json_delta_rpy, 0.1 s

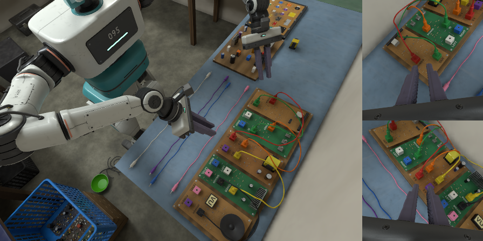R 556 -41 135, 54 37 -76, 67 -73 12, 18. L 605 285 115, 52 -39 -76, -70 -70 -12, 18. Base. Camera 681 -287 745, -34 32 -89, 81 58 -10

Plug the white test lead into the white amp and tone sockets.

{"right": {"position": {"x": -10.4, "y": -12.2, "z": 7.8}, "rotation": {"roll": -3.3, "pitch": 1.7, "yaw": 1.7}}, "left": {"position": {"x": -12.0, "y": -1.7, "z": 2.5}, "rotation": {"roll": 3.2, "pitch": 1.8, "yaw": -1.7}}}
